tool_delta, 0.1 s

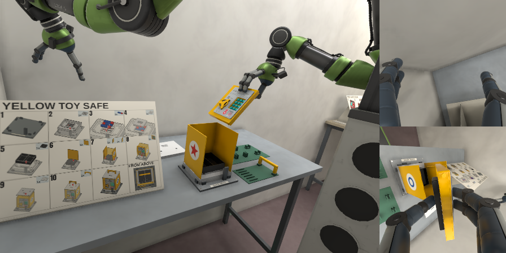R 220 90 714, -66 65 -37, -58 -76 -30, 23, tips 0 -19 145, 12 21 147, -12 21 146. L -454 71 712, -36 80 47, 93 35 11, 126, tips 0 75 145, 12 -74 147, -12 -74 147. Base. Camera 410, 3 32 95, 99 -11 0

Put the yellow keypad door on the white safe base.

R535490535518538451485t500515494i500485495m500486495 L500500500500500500500 B500500500
